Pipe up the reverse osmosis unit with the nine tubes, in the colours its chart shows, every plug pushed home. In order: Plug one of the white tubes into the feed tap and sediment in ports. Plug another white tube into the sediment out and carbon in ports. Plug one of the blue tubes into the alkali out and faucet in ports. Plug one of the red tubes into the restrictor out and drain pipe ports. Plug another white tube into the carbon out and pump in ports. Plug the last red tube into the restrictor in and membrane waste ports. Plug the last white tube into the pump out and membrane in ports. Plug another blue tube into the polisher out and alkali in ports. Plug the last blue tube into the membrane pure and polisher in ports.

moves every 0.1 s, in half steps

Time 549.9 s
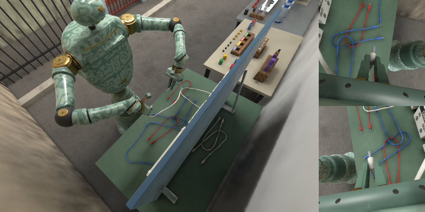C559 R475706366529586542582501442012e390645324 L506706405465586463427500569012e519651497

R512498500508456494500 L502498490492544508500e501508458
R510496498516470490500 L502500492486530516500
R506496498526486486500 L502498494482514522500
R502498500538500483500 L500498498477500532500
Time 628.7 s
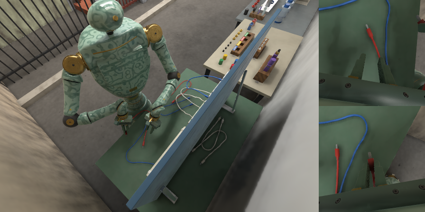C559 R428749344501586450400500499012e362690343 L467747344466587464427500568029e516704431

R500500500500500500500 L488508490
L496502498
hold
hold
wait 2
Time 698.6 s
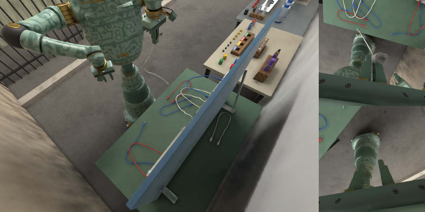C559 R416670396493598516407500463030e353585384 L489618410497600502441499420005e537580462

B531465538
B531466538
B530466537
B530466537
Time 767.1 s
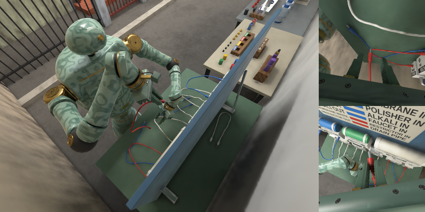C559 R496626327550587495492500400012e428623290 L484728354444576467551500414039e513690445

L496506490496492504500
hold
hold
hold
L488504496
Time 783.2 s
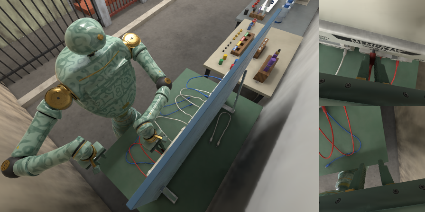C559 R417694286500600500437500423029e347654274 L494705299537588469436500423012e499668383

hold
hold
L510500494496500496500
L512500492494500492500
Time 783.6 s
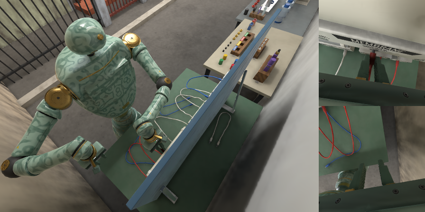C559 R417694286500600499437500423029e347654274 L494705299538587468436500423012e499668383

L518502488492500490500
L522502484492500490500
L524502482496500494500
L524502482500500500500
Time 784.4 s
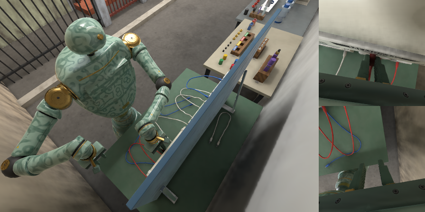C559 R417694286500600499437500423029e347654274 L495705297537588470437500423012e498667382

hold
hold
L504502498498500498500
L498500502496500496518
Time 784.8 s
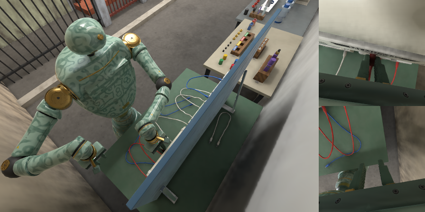C559 R417694286500600500437500423029e347654274 L495705297537588470437500423012e498667382

L498498502
hold
hold
L498498502
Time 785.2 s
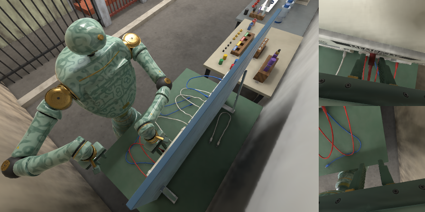C559 R417694286500600500437500423029e347654274 L495705298538587469436500423030e499667382

L496494504
L492484506
R500500504 L486468516
R504498508 L480458528502500502500
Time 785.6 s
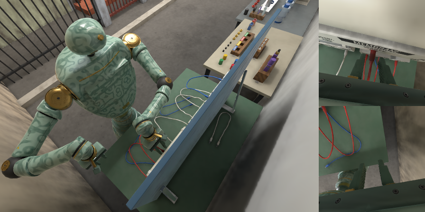C559 R417694286500600500437500423029e347654274 L493701300538587469436500423030e500667383

R518498522 L481456550504500506500
R533500539 L483458572508500510500
R549500561 L489472594512500514500
R563498579e604524482 L494486610514498518500
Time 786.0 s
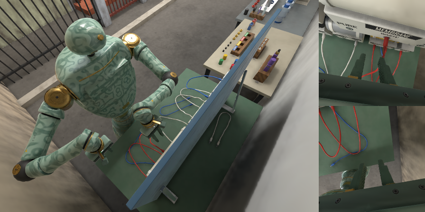C559 R426694296500600499437500423029e358657271 L490694317531591474436499423030e507664389

R571498589e624520488 L498496620516498520500
R573500591e628510496 L500500624518500520500
R567500585502500500500e620494504 L500500624518500520500
R559498573e602484508 L498500624518498520500
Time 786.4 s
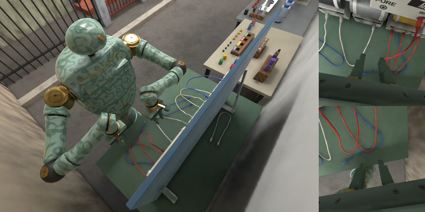C559 R441694314500600499437499422029e384659270 L490693343518597484436500423030e520660405

R543498553 L498500624518498522500
R527500536 L498500622518500522500
R512500518 L498500610516500518500
L497500594514500516500
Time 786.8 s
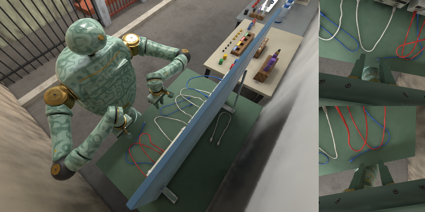C559 R446694321500600500437500422029e396657272 L490694367505600495437499423030e528656425

L497500568512500512500
L499500542508500508500e503500534
L498500520
L500500508
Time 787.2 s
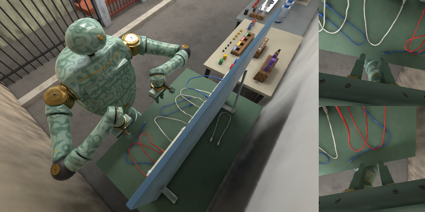C559 R446694321500600500437500422029e395657272 L490694375500600499437500423030e529656434

hold
hold
hold
B499501499
B498502497
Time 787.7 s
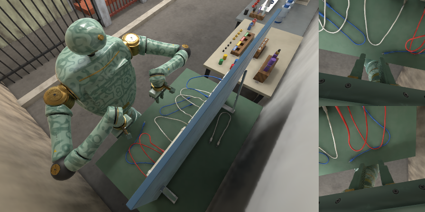C559 R446694321500600500437500423029e395657272 L490694375500600500437500423030e529656434

B496504495
B494506492
B492508490
B490510488
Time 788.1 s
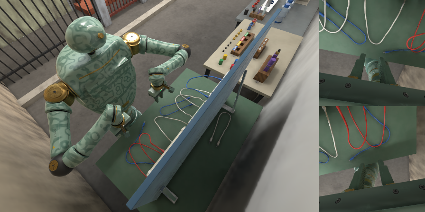C559 R444694324500600500435500424029e392657276 L489694377500600500435500424030e529656435

B488512486
B487514484
B486515482
B484517480
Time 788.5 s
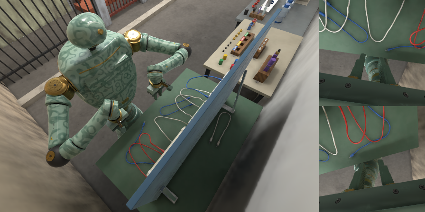C559 R439694330500600500431500428029e386657284 L487694381500600500431500428030e530656437

B482519477
B480521475
B479522474
B478524472
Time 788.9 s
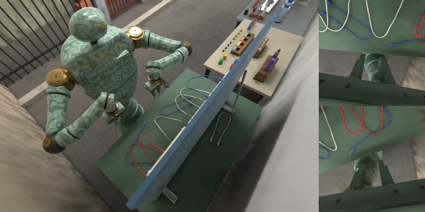C559 R433694341500600500426500433029e377657298 L485694388500600500426500433030e532656440

B476525470
B475527468
B474529466
B472530465
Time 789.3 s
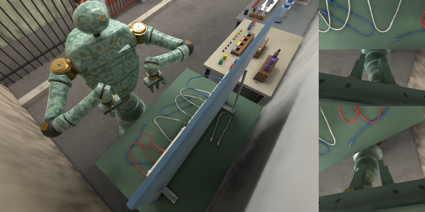C559 R426694354500600500420500440029e367657317 L483694396500600500420500441030e534656443

B471531464
B470532462
B469533460
B468535459
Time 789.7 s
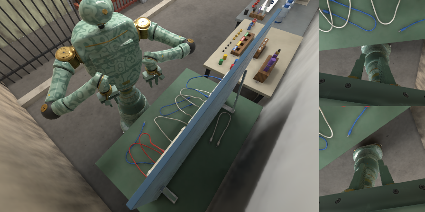C559 R420694371500600500413500450029e357657340 L481694406500600500413500450030e537656447

B467536458
B466537457
B465538456
B465538455
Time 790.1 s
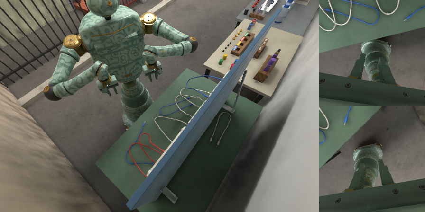C559 R416694391500600500408500462029e349657369 L480694418500600500408500462030e542656451

B464539454
B464540453
B463541453
B463541453
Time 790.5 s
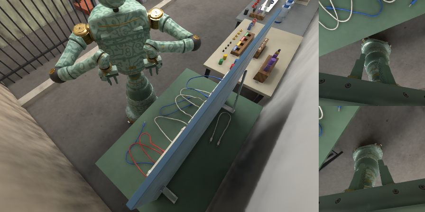C559 R414694413500600500403500475029e345657400 L482694431500600500403500475030e547656455

B462542452
B462542451
B462542451
B462542451
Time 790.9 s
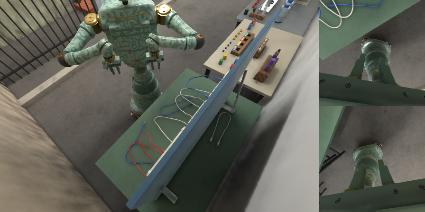C559 R415694436500600500401500489029e345657433 L485694443500600500401500490030e553656458

B462542451
B462542451
B462542451
B462542451
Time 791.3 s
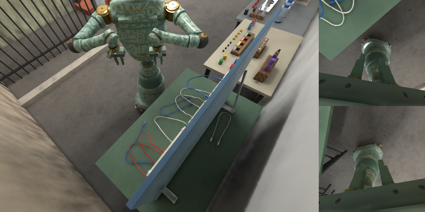C559 R420694458500600500400500504029e350657466 L490694456500600500400500504030e559656460

B462541452
B463541452
B464541453
B464540454
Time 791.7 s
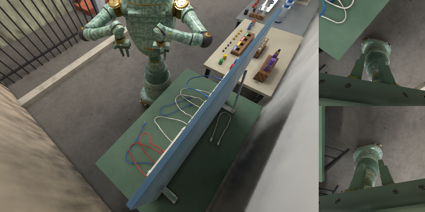C559 R428694479500600500402500518029e359657497 L496694467500600500402500518030e566656461

B464539454
B465538455
B466537456
B466537457
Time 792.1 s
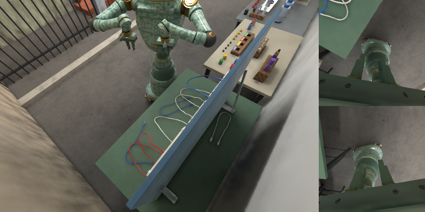C559 R437694498500600500405500531029e372657524 L504694476500600500405500531030e572656461

B467536458
B468534460
B469533461
B470532462
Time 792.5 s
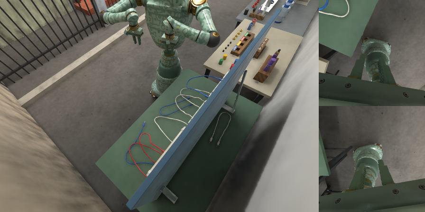C559 R448694513500600500409500542029e387657548 L511694484500600500409500543030e578656461

B472531464
B473530466
B474528467
B475526468
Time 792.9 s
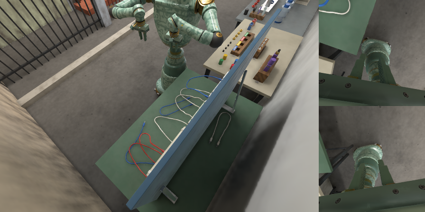C559 R459694525500600500414500551029e402657566 L519694489500600500414500552030e582656460

B476525470
B478524472
B480522474
B481520476
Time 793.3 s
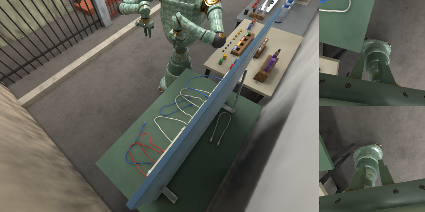C559 R468694534500600500419500558029e415657580 L525694493500600500419500558030e586656458

B482518478
B484517480
B486515482
B487513485
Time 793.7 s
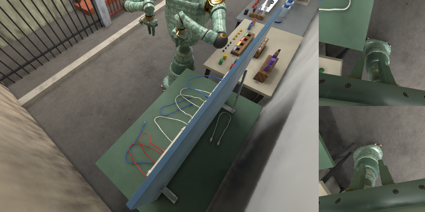C559 R475694540500600500422500563029e425657589 L530694496500600500422500563030e588656457

B489512487
B491510488
B492507490
B494506493
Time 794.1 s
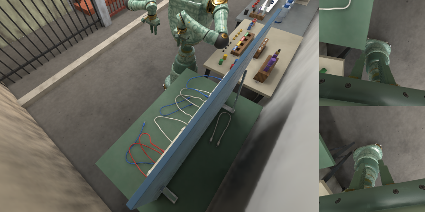C559 R479694543500600500424500565029e432657594 L532694497500600500424500565030e590656457

B496504496
B498502498
hold
hold
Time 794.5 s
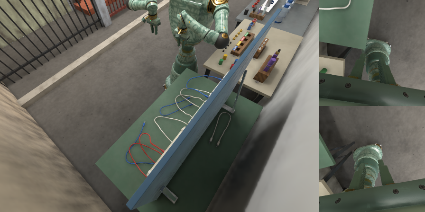C559 R480694543500600500425500566029e433657595 L533694497500600500425500566030e591656457

hold
hold
L508500496500494500500
L516500490500486500500
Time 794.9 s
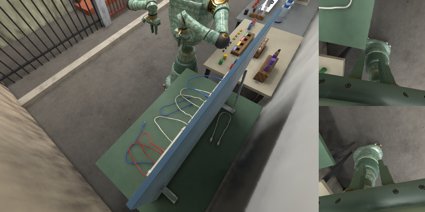C559 R480694543500600500425500566029e433657595 L534694497500600500423500564030e591655457

L530500482502476500500
L544500471502466498500
L555500463502456498500
L563500459502450498500e592490505
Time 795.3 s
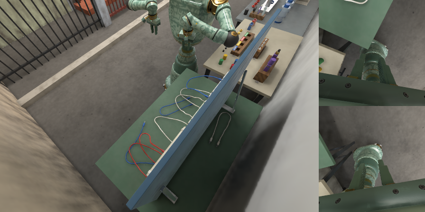C559 R480694543500600500425500566029e433657596 L543694490500600501408500540030e604653456

L565502457504446498500e596492512
L565502457504446498500e596488518
L567502457502446500500
L567502457502446500500
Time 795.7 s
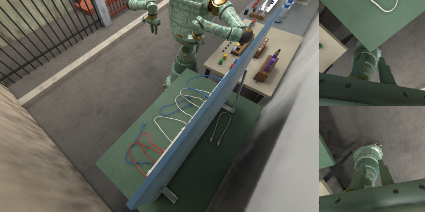C559 R480694543500600500425500566029e433657596 L557695481499600504400499501030e625650460

L567502457504446500500
L565500457504446500500
L565500457502448500500
L565500457502448500500
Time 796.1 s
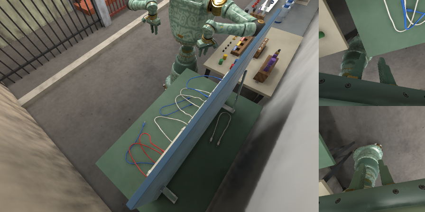C559 R480694543500600500425500566029e433657596 L571695471497600506408500462030e643645469

L567502459502446500500
L567502459502446502500
L565500459504446502500
L565496461504448504500
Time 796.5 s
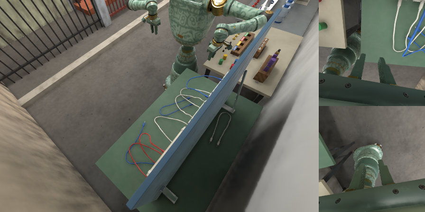C559 R480694543500600500425500566029e433657596 L585695462493599507430500428030e656638480

L563490467506450508500
L564484475510454514500
L562474483512458522500e545472575
L560466489512460530500e545480585
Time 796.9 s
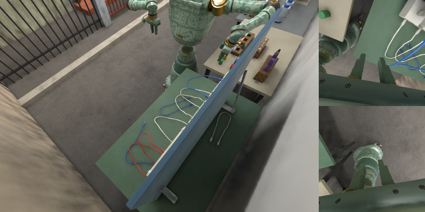C559 R480694543500600500425500566029e433657596 L598691457477597510459500409030e666632494

L558460493513462534500e539486585
L558458495511462538500e531492584
L558460495509464538500e527498584
L558460495507464538500e523508582
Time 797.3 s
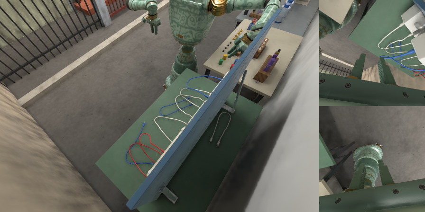C559 R480694543500600500425500566029e433657595 L610683456449586507486499401030e673630512

L556458495505464538500
L556460491501462538540
L554464477499462536540
L549470459496462530540e507542536
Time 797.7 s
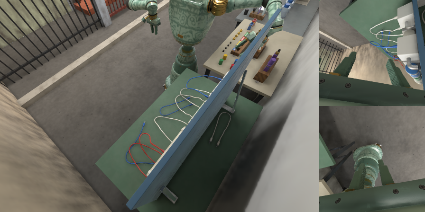C559 R480694543500600500425500566029e433657596 L622674452428568490514500401071e676633527

L543480435494462524539e504552508
L537488413494460520500e500544484
L534494397494460516500e495546462
L532496387494458514500e493540450
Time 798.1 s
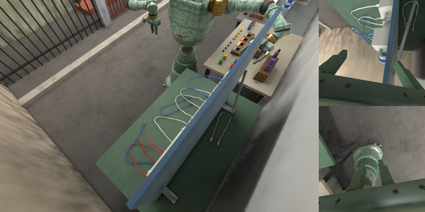C559 R480694543500600500425500566029e433657595 L630672432425557466542501409109e677643525

L530494382492458512500
L532496381490458510500
L532496381490458508500
L530496384490458508500
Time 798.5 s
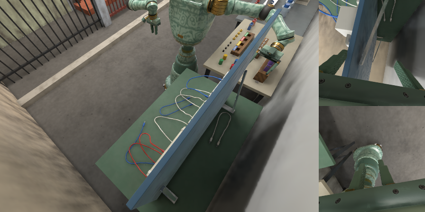C559 R480694543500600500425500566029e433657596 L636671407434548442567501426109e674646513

L526498396490462506500
L523496412490468506500
L517496438492476504500
L509498462496484500500
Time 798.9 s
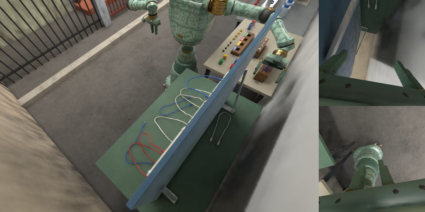C559 R480694543500600500425500566029e433657595 L641671390446542427580501441109e671646504

L504498482498492500500
L500498494
hold
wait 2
R500504500e496494502 L498504500
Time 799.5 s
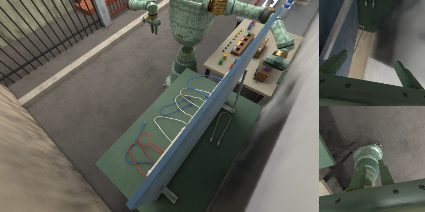C559 R480694543500600500425500566029e433657595 L641671389447542426582500442109e671646502

R500512500e492484502 L498512500e500510500
R500520500e490486502 L498520500e498512500
R500526500e490494500 L500526500e498518500
R500534500e490504498 L500534500e498524498
